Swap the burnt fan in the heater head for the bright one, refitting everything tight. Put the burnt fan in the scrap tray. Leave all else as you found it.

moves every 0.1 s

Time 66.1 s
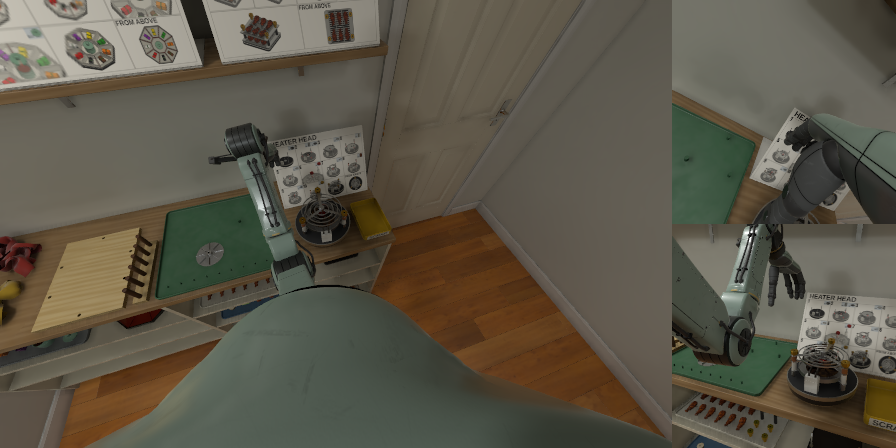C556 R441643391500600500490500599115t519487648i527625649m505626650r484626645e474645304

hold
hold
Re501498498
R500501500e502496496
Re502495495
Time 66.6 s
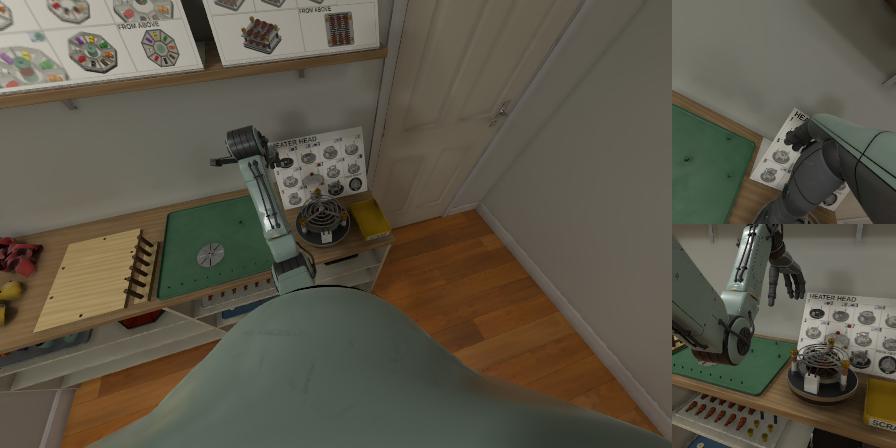C556 R441645391500600500490500599115t519487648i527625649m505626650r484626645e475646304

Re503494494
Re503491492
Re504490491
Re504489491
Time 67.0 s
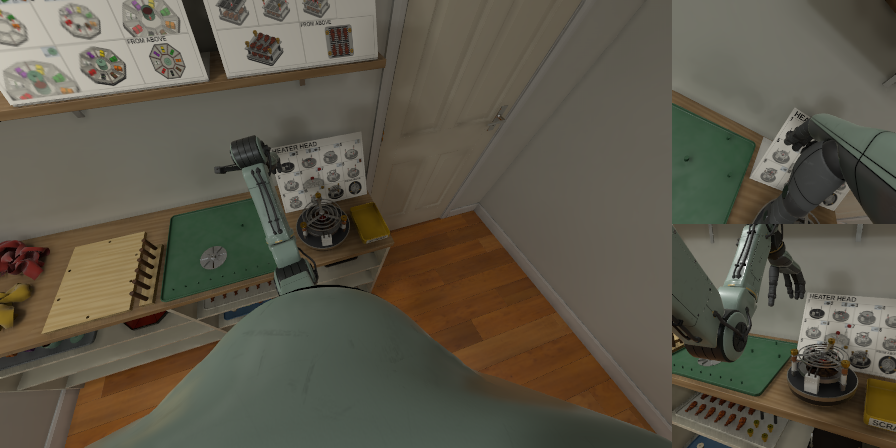C556 R441652391500600500490500599115t519487648i527625649m505626650r484626645e476649301

Re504488490
Re504487490
Re504487490
Re504487491
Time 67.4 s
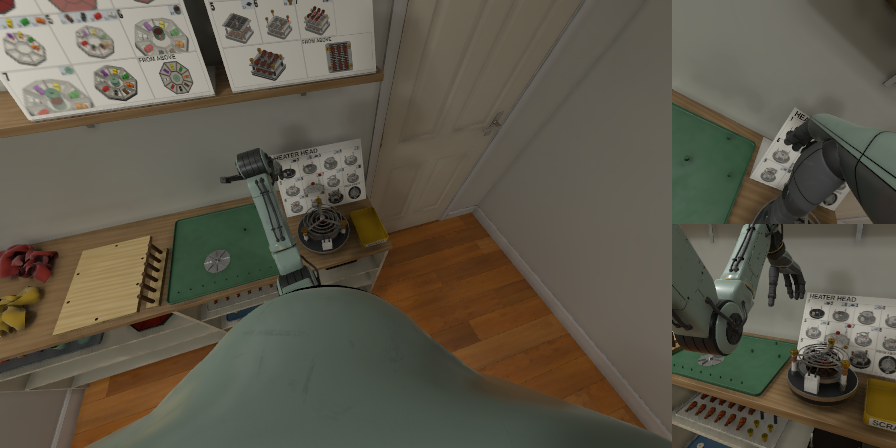C556 R441661391500600500490500599115t519487648i527625649m505626650r484626645e478652297

Re504487491
Re503488492
R500499500e503489493
Re502491495
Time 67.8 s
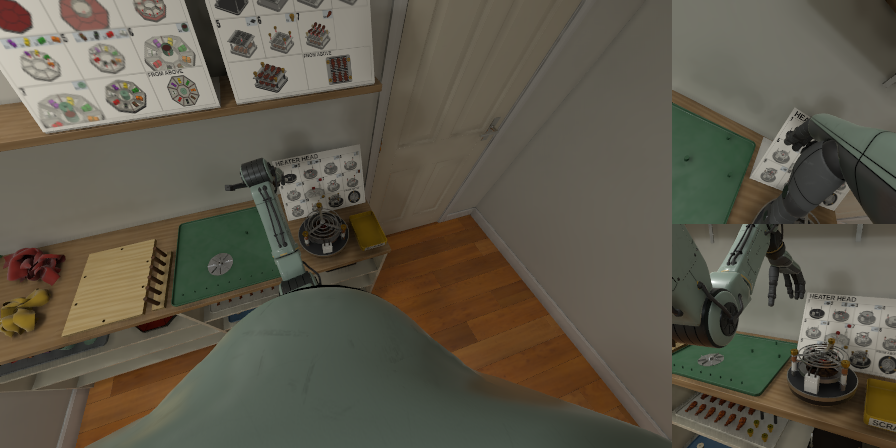C556 R441668391500600500490500599115t519487648i527625649m505626650r484626645e479654293

Re502493496
hold
R500499500
hold
hold
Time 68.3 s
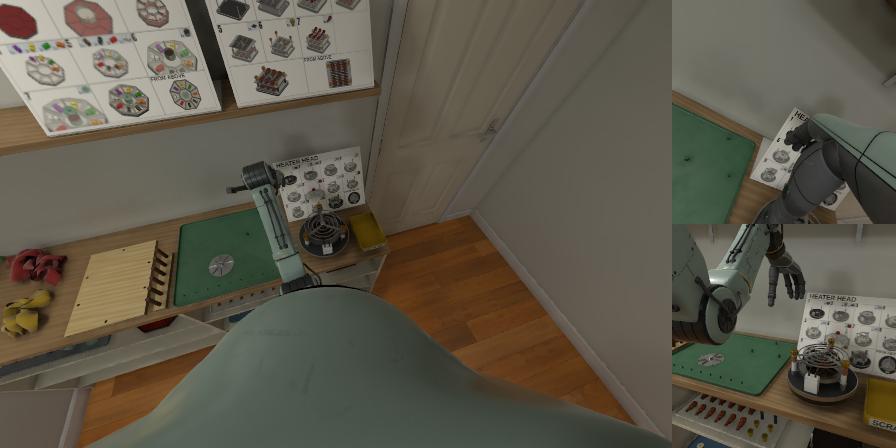C556 R441670391500600500490500599115t519487648i527625649m505626650r484626645e480654292

hold
hold
B501500505
B502500513
B504500521
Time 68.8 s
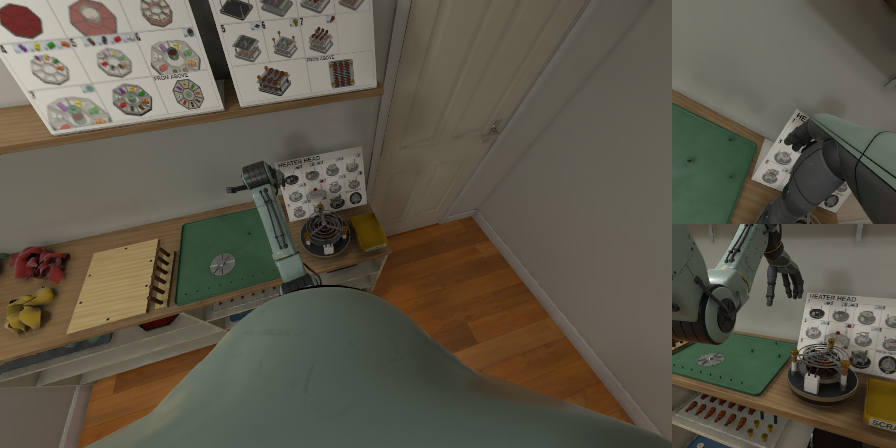C556 R441670391500600500490500599115t519487648i527625649m505626650r484626645e479654292

R499500500 B506500529
R498500500 B507500536
B508500543
B510500549
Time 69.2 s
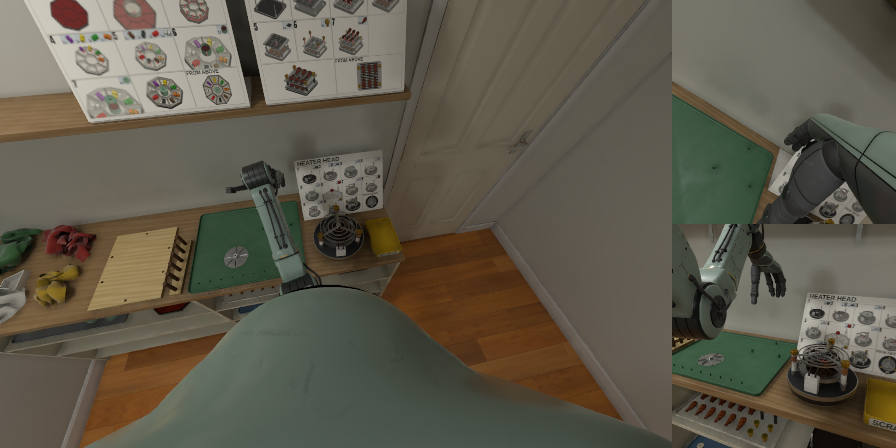C556 R441670390500600500490500599115t519487648i527625649m505626650r484626645e479654292

B511501555
R499500500 B512501559
B512501562
B513501564
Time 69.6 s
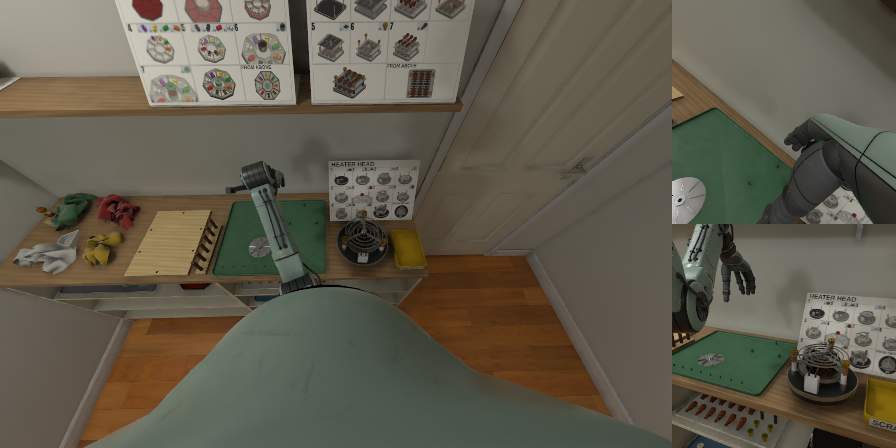C556 R441670390500600500490500599115t519487648i527625649m505626650r484626645e479654292

B513501565
B513501566
B513501566
B513501563
